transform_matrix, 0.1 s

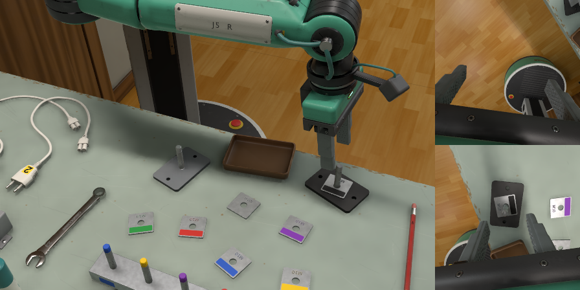R 680 184 873, 8 8 -99, 70 -71 0, 52. L 528 357 1049, 0 0 -100, 0 -100 0, 110. Camera 1211 -93 1446, -71 13 -69, 24 97 -7
right matrix: 0.706 0.704 0.083 0.680 0.699 -0.711 0.083 0.184 0.118 -0.001 -0.993 0.873; gripper: 0.052
left matrix: 1.000 0.000 -0.001 0.528 0.000 -1.000 -0.001 0.357 -0.001 0.001 -1.000 1.049; gripper: 0.110

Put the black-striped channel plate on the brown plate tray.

right matrix: 0.711 0.697 0.092 0.680 0.693 -0.717 0.080 0.188 0.122 0.006 -0.993 0.858
left matrix: 1.000 0.000 0.000 0.528 0.000 -1.000 -0.001 0.357 0.000 0.001 -1.000 1.049
